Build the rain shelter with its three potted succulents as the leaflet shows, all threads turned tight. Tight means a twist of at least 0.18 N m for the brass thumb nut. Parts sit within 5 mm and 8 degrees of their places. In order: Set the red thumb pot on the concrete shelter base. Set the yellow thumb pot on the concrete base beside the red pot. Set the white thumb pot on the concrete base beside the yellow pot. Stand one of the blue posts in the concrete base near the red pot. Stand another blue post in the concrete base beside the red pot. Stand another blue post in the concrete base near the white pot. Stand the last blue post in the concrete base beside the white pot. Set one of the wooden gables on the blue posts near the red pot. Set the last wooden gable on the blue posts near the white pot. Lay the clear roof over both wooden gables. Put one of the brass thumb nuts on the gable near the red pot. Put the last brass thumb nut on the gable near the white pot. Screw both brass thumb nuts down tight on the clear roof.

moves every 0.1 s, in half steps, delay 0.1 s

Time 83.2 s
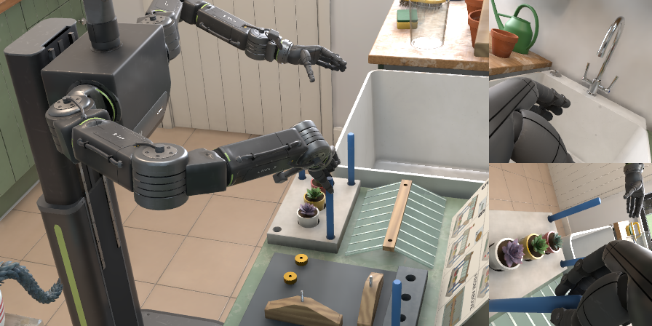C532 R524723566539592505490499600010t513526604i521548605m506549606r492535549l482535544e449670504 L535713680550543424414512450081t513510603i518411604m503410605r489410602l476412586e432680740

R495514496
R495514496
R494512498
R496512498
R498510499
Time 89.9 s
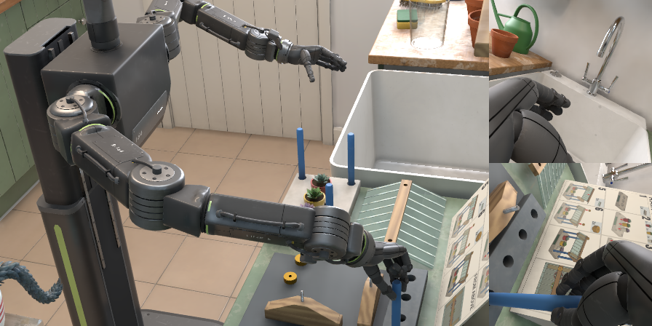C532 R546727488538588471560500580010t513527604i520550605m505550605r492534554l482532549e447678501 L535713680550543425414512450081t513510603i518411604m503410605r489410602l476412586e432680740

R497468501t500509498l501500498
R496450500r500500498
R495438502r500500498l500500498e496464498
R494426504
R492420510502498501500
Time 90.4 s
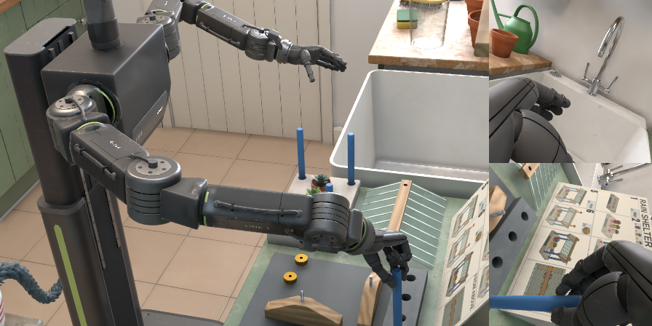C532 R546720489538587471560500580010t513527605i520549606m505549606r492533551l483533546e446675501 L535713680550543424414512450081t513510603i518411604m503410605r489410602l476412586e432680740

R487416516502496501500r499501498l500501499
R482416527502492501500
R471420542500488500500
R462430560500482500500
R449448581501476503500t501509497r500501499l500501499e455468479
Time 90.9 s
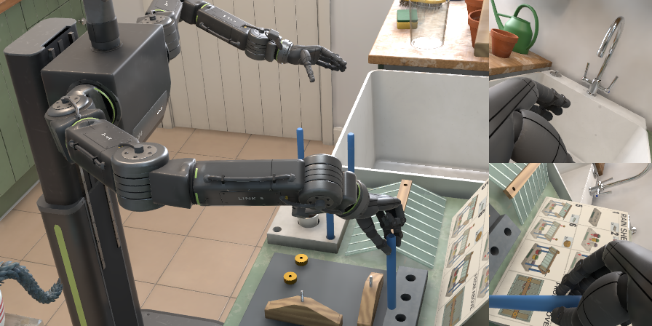C532 R543704494540588473557500582010t513527605i520549606m505549606r491534549l482534545e443667499 L535713680550543424414512450081t513510603i518411604m503410605r489410602l476412586e432680740

R440470596501472503500e451476477
R433494608503468503500e451486477
R428512615503466503500
R425522618503464503500
R424528620503464503500
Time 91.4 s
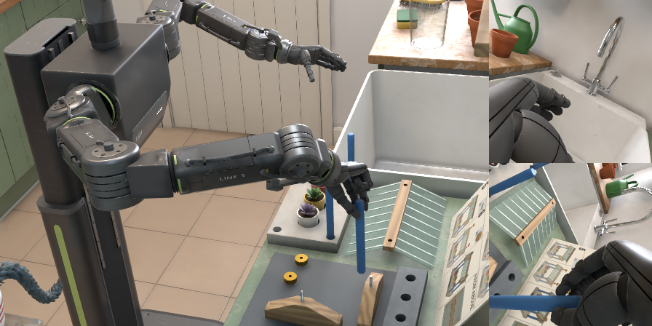C532 R531700513543588481540501592010t513527605i520549606m505549606r491535548l482534544e433662494 L535713680550543424414512450081t513510603i518411604m503410605r489410602l476412586e432680740

R423530622504464502500
R425530622504464502500e480506492
R425528622503464503500
R426528621503464503500
R425530622503464503500
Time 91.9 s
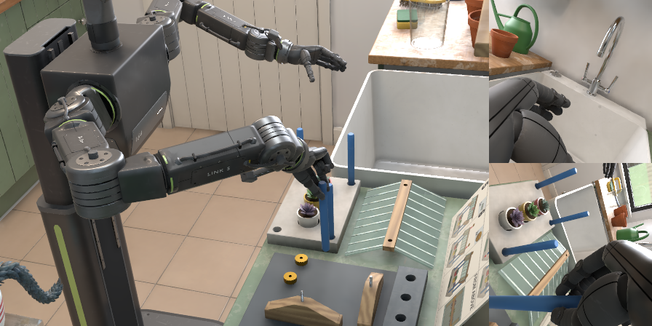C532 R517705538545589492517500599010t513527605i520549606m505549606r491535548l482534544e427663491 L535713680550543424414512450081t513510603i518411604m503410605r489410602l476412586e432680740

R425530622503464503500
R426532621503464503500e517504505
R426532619503464503500e528498512
R431536614503466503500
R437538604504470502500
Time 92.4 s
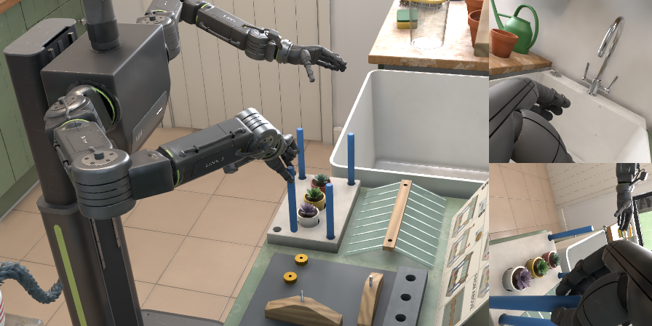C532 R503711562544590504493500600010t513527605i520549606m505549606r491535548l482534544e428664492 L535713680550543424414512450081t513510603i518411604m503410605r489410602l476412586e432680740

R452536578504476502500
R466532551
R480522526502492501500
hold
hold
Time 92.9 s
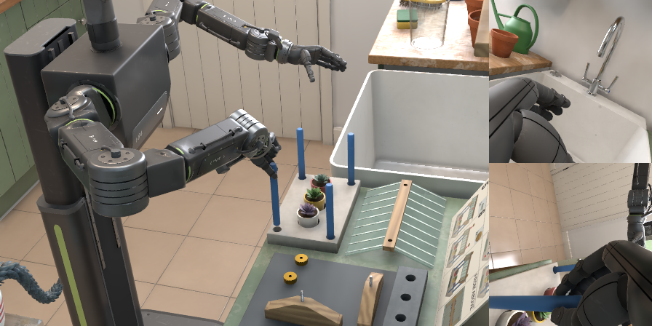C532 R495718575543590510480498598010t513527605i520549606m505549606r491535548l482534544e434665494 L535713680550543424414512450081t513510603i518411604m503410605r489410602l476412586e432680740

hold
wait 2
R496498498503500499500
R493498495504500495500
R492498494505500493500
R492500494
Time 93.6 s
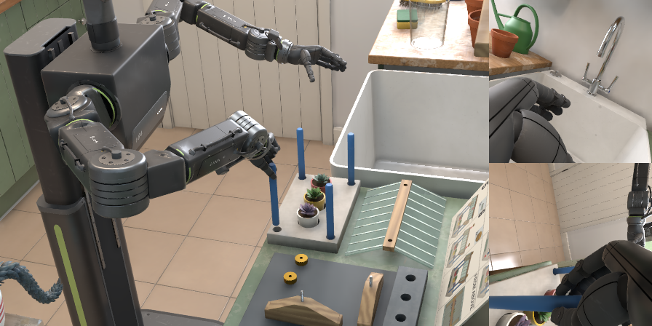C532 R495718575543590511480497598010t513527605i520549606m505549606r491535548l482534544e433666494 L535713680550543424414512450081t513510603i518411604m503410605r489410602l476412586e432680740

R495502496
R498506499501500498500
R499510502
R501512503
R501512503
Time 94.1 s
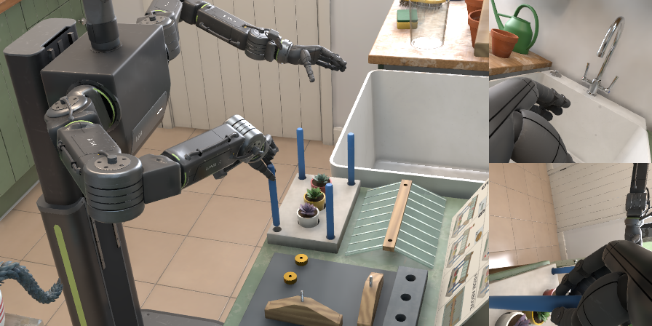C532 R494719574545588513480496598010t513527605i520549606m505549606r491535548l482534544e432667493 L535713680550543424414512450081t513510603i518411604m503410605r489410602l476412586e432680740

R501512503
R499512502
R498512499
R496512498
R494514498
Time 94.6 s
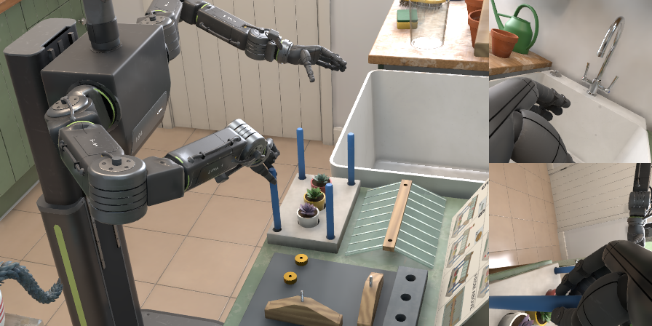C532 R495722575545588513480496598010t513527605i520549606m505549606r491535548l482534544e433669493 L535713680550543424414512450081t513510603i518411604m503410605r489410602l476412586e432680740

R498498499
R498496499
hold
hold
hold
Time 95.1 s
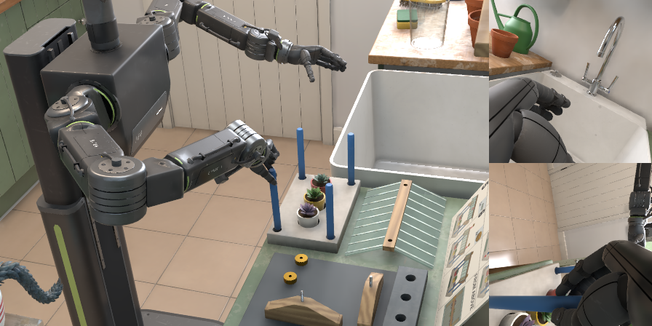C532 R495722575545588513480496598010t512526604i520549606m505549606r491535548l482534544e433669493 L535713680550543425414512450081t513510603i518411604m503410605r489410602l476412586e432680740

hold
hold
R495496496
R495494496
R493494495497500501500
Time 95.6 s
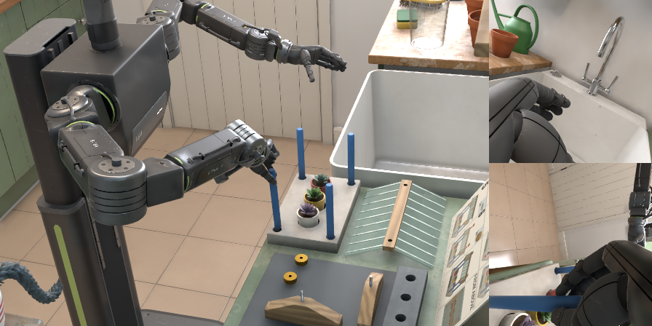C532 R495722575545588513480496598010t513526605i520549606m505549606r491535548l482534544e433669493 L535713680550543424414512450081t513510603i518411604m503410605r489410602l476412586e432680740

R493494495
hold
R495500496
R496502498
R498506499
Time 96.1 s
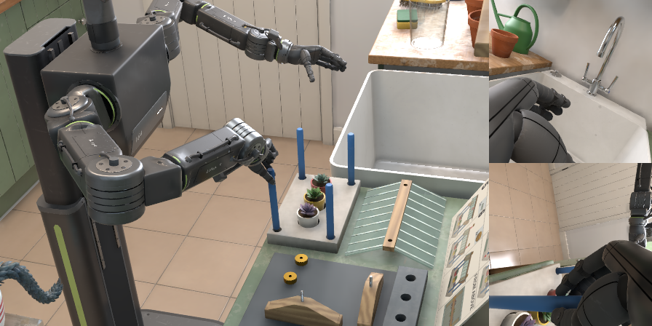C532 R494721574545589512480497598010t513526605i520549606m505549606r491535548l482534544e432668493 L535713680550543424414512450081t513510603i518411604m503410605r489410602l476412586e432680740

R499508502
R501510503
R500510504
R501510503
R499512502
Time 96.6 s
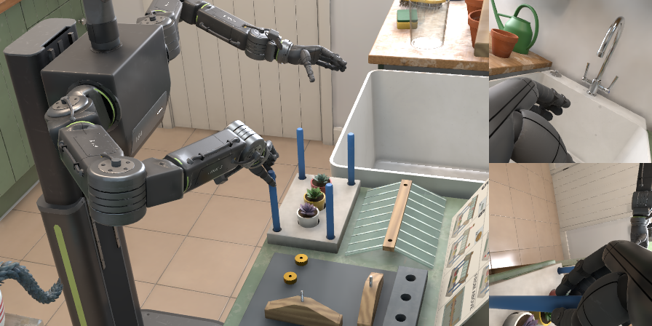C532 R494723574545589512480497598010t513526605i520549606m505549606r491535548l482534544e433669493 L535713680550543424414512450081t513510603i518411604m503410605r489410602l476412586e432680740

R498512499
R496514498
R497514497
R496514498
R496512498
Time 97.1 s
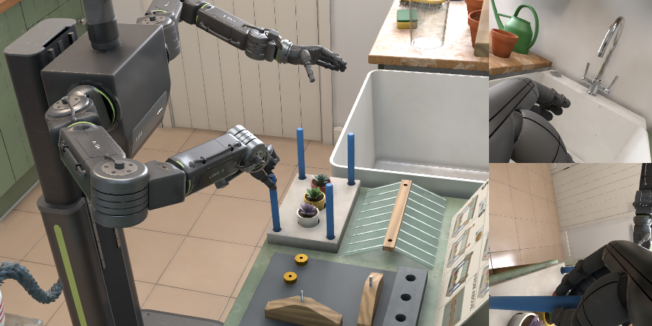C532 R494725575545589512480497598010t513526604i520549606m505549606r491535548l482534544e433670493 L535713680550543424414512450081t513510603i518411604m503410605r489410602l476412586e432680740

R496512498
R496512498
Rt502509498i499495498r500501500
R498498499
hold
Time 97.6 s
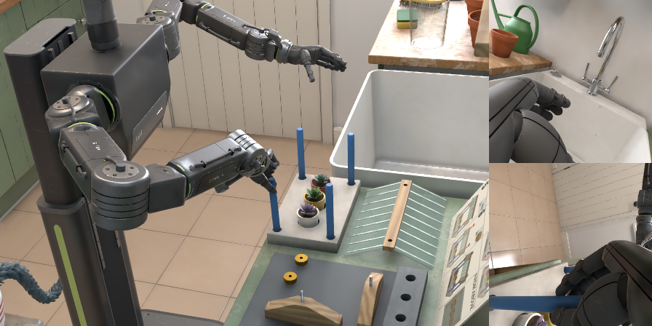C532 R494727574545589512480497598010t512526604i520549606m505549606r492535548l482534544e433671493 L535713680550543424414512450081t513510603i518411604m503410605r489410602l476412586e432680740

hold
hold
hold
hold
Rt501507499i500496499m500496499
R498498499t500503499i500499499m500499499
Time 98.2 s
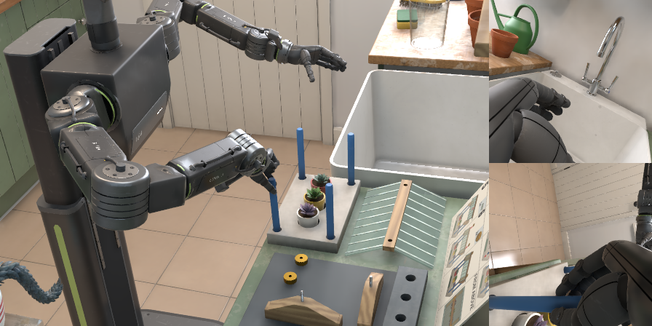C532 R494727574545589512480497598010t513526605i520549605m505549606r492536548l482535544e433671493 L535713680550543424414512450081t513510603i518411604m503410605r489410602l476412586e432680740

Rt500499500i500501500m500501500
R498494499
R498480499t500498500i499502500m500502500
R498462499t500498500i500503500m500502500
R500442496500504500500t500495500i500506500m500506500r500500501l500500501
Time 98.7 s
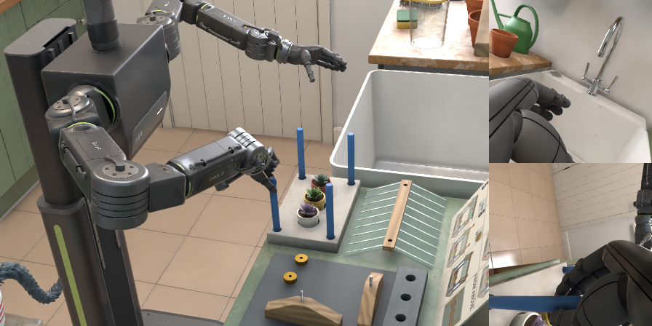C532 R494726574545589512480497598014t513524605i520551605m505551606r492536548l482535544e433671493 L535713680550543424414512450081t513510603i518411604m503410605r489410602l476412586e432680740

R504432491500508500500t500491500i500511500m500511500r500498503l500499503
R513434479500520500500t500491500i500511500m500512500r500499503
R521448470500534500500t500495500l500500503e480464496
R530466460498544499500r500500502l500500502e480464496
R532482455498548499500e485468500
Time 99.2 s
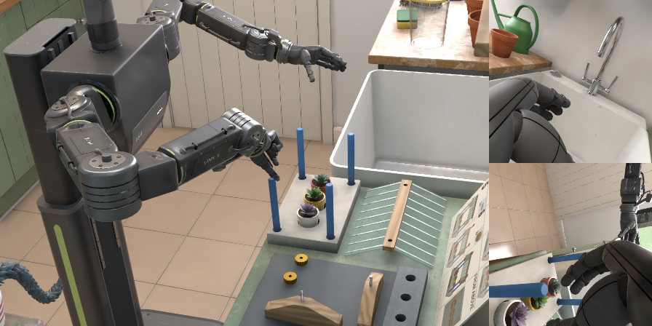C532 R497714571546589506492498600036t513515605i520563605m506564606r492535551l482534547e431666493 L535713680550543424414512450081t513510603i518411604m503410605r489410602l476412586e432680740

R535494454498548499500r500500502l500500501
R535502454498550499500
R535506454498550499500r500500502l501500501
R535510454498550499500
R535512454499550497500
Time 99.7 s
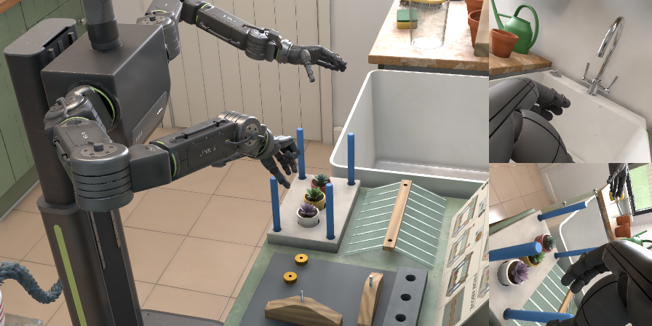C532 R504714561545589489526499597037t513515605i520564605m505565606r492534554l482534549e428661492 L535713680550543424414512450081t513510603i518411604m503410605r489410602l476412586e432680740

R535516454498550499500r500499501l500499501
R536518455498550499500
R537518453498550499500e518502508
R537518453496550498500e519506506
R537518453496550498500e523508507
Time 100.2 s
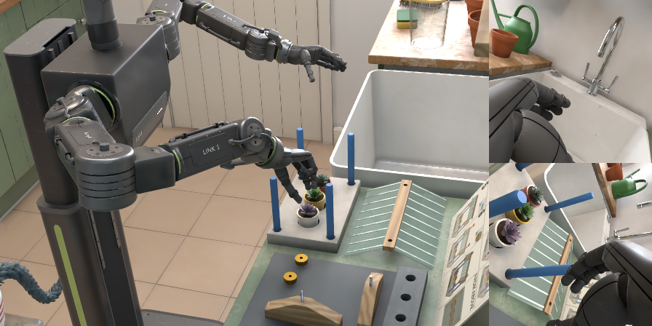C532 R512717552538589474557499582037t513515605i520564605m505565606r492533555l482533550e430662493 L535713680550543425414512450081t513510603i518411604m503410605r489410602l476412586e432680740

R536518455496550498500e527514509
R536520455498550499500e527514509
R537518453498550499500e531514513
R537520453498550499500e531512513
R537518453496550498500e536512517
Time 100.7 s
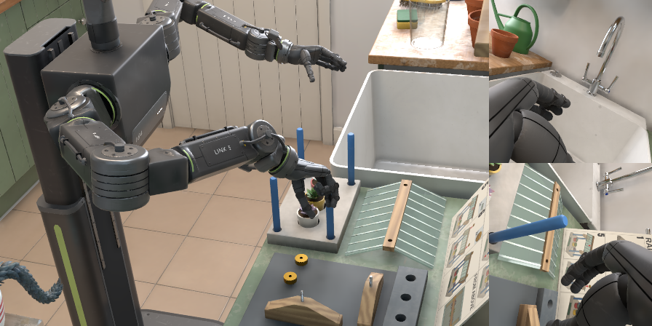C532 R519721542527588462581500559037t513515605i520564605m505565606r492533555l482533550e435664495 L535713680550543425414512450081t513510603i518411604m503410605r489410602l476412586e432680740

R537520453496550498500e539510521
R537520453496550498500
R535520452498550499500
R535522452498550499500
R538522451498550499500
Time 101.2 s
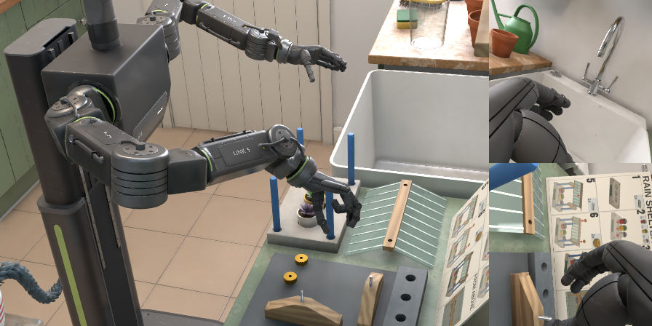C532 R527725532513588454596501528037t513515605i520564605m505565606r492533555l482533550e442666499 L535713680550543425414512450081t513510603i518411604m503410605r489410602l476412586e432680740

R538526451498550499500
R537528453498550499500
R537534453497550501500
R537538453497550501500
R535548454497548501500e549532544
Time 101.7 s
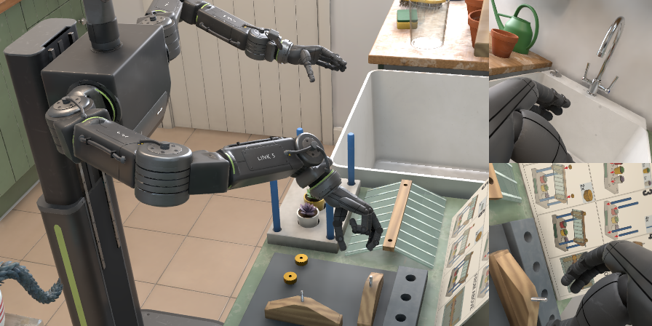C532 R534730523496587452600501494037t513515605i520564605m505565606r492533555l482533550e450670505 L535713680550543425414512450081t513510603i518411604m503410605r489410602l476412586e432680740

R530554459496542498500e546532545
R521554470496530498500
R512548481498518499500
R504532491
R498518495500504500500
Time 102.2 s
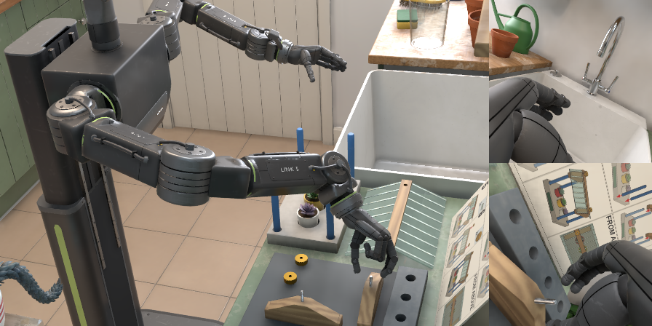C532 R539740516485587453595500470037t513515605i520564605m505565606r492533555l482533550e458675512 L535713680550543425414512450081t513510603i518411604m503410605r489410602l476412586e432680740

hold
hold
hold
R498510499
R500520500
R500538500
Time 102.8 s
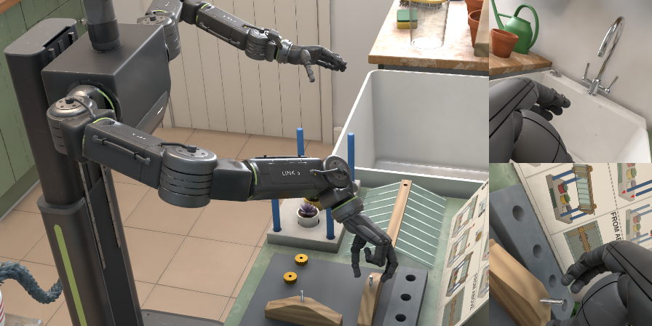C532 R539742516484587453595500469037t513515605i520564605m505565606r492533555l482533550e459677513 L535713680550543424414512450081t513510603i518411604m503410605r489410602l476412586e432680740

R498548499
R498546499
R498536499
R498520499
hold
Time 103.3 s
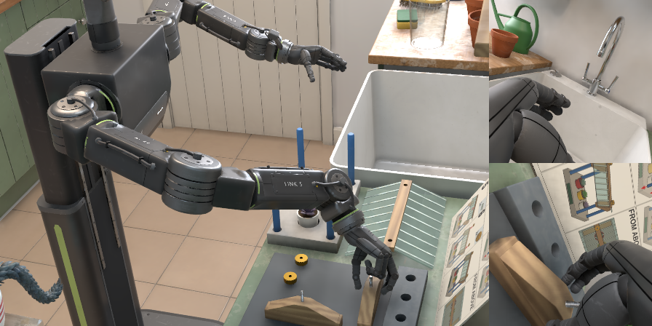C532 R540750516484587453595500469037t513515605i520564605m505565606r492533555l482533550e460682515 L535713680550543424414512450081t513510603i518411604m503410605r489410602l476412586e432680740

hold
hold
hold
R496504498t500506500i500494500m500494500
hold
Rt500507500i500494500m500494500
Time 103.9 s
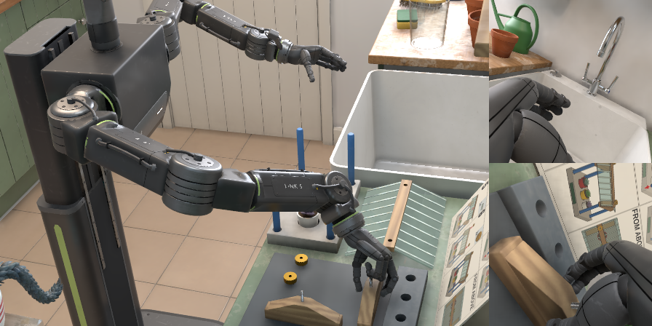C532 R540751516485587453595500469031t513517605i520561606m505562606r492534555l482533550e460683515 L535713680550543424414512450081t513510603i518411604m503410605r489410602l476412586e432680740

Rt500506500i500494500m500494500
Rt500504499i500498500m500498499
R496502498t501509497i499497499m500497498r500500499l500500499
R496490498t501514496i499495498m500495497r500500498l501500498
R496472498t501514496r500500498
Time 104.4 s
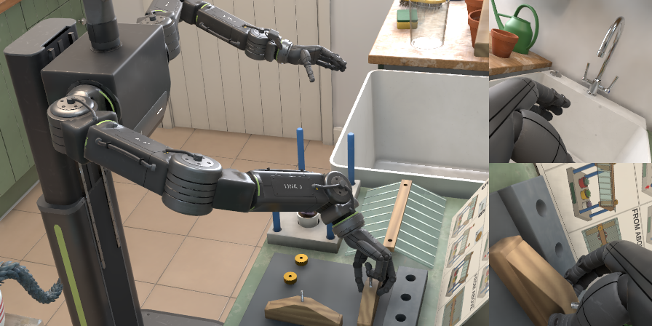C532 R540751516484587453595500469023t513521605i520556605m506556605r492534554l482533549e460683515 L535713680550543424414512450081t513510603i518411604m503410605r489410602l476412586e432680740

R497450501t501514496i500493498m499494498r500500498l501501498e500466496
R497432501t500509498i500495499m499496499r500500498l501500498e499458493
R497422503r500500498
R496420505500498500500t500510498i499494499m500495499r500500498l500500498
R498416506500496500500t501512497i499493498m500494498r500500498l500500498
